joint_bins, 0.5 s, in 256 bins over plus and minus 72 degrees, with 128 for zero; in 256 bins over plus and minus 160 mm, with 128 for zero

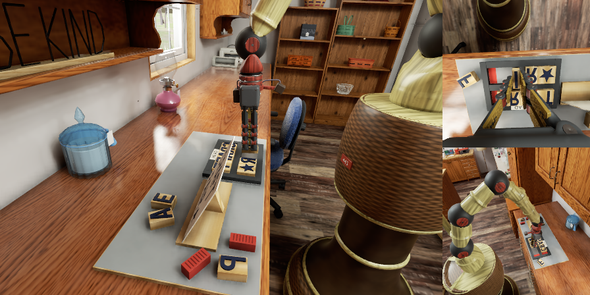R joints 2 22 30 102 2 31 9, 517 -14 74, -8 2 -100, 24 97 0, 17. Torso joints 228. Camera 656 652 396, -7 -89 -45, -100 6 4

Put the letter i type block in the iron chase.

128 131 129 126 128 126 128 15 128
